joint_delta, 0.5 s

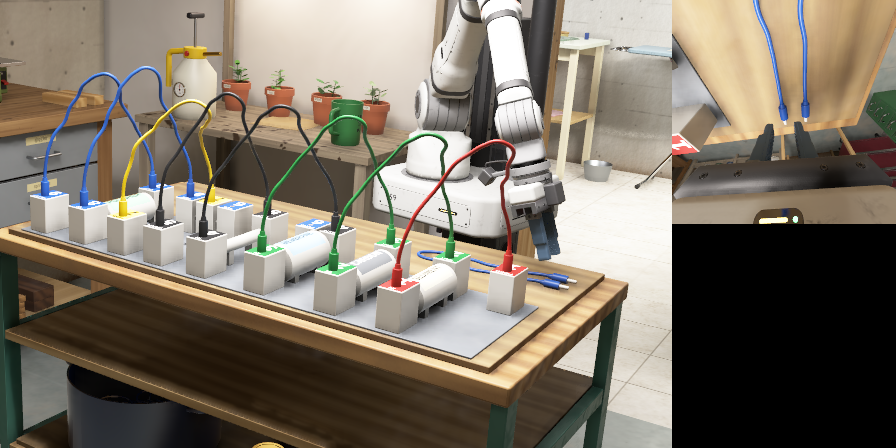R joints -48 37 97 27 36 -68, 426 497 938, -6 34 -94, -99 -11 2, 28. Torso joints 512. Base. Camera 1876 1263 1424, -73 -63 -28, -66 75 6

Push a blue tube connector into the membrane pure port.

R491522492504486469500 B500500500
